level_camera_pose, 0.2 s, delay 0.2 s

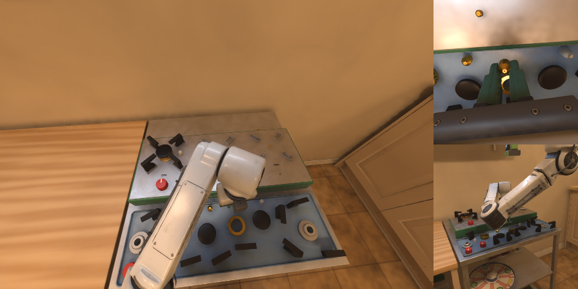R 50 478 123, 0 100 0, 98 0 22, 16. Base. Head 10 54. Camera 1328, 0 81 59, 100 0 0
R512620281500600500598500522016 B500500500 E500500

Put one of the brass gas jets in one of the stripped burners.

R525603297500600500562500579000
